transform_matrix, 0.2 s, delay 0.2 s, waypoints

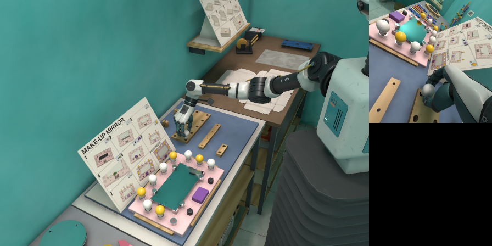R 445 -525 78, 0 0 -100, 73 68 0, 28, tips 15 24 124, 24 67 125, 6 68 125, -10 40 63, -21 39 57. Base. Camera 574 660 1024, -8 -80 -60, -99 13 -3
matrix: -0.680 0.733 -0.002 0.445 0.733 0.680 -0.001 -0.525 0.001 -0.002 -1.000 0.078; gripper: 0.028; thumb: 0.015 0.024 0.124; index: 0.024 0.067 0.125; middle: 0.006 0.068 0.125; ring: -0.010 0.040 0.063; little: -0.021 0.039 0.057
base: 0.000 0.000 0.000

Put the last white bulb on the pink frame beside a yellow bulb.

matrix: -0.776 0.631 -0.031 0.467 0.630 0.776 0.024 -0.447 0.039 -0.001 -0.999 0.120; gripper: 0.013; thumb: 0.016 0.038 0.120; index: 0.023 0.058 0.124; middle: 0.006 0.060 0.123; ring: -0.010 0.041 0.059; little: -0.021 0.039 0.053
